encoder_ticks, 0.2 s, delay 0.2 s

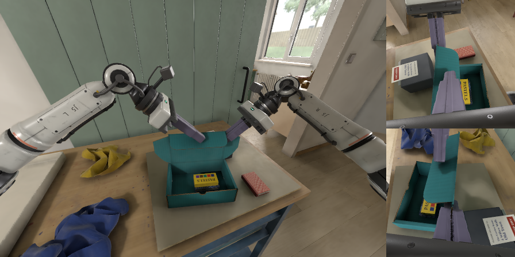R joints 76 37 -53 72 -71 90 -57, 552 -125 159, -2 71 -71, 100 4 1, 2. L joints 83 26 -61 90 -81 73 -20, 514 -45 210, 11 -71 -70, -99 -14 -1, 0. Torso joints 258. Base. Camera 159 -5 451, 86 -5 -51, -6 -100 0
2912,2473,1449,2870,1239,3073,1400,2,2996,2346,1360,3069,1122,2879,1817,0,258,0,0,2048

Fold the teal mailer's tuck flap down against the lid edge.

2912,2472,1449,2865,1239,3074,1401,0,2991,2340,1354,3051,1122,2884,1803,0,257,0,0,2048
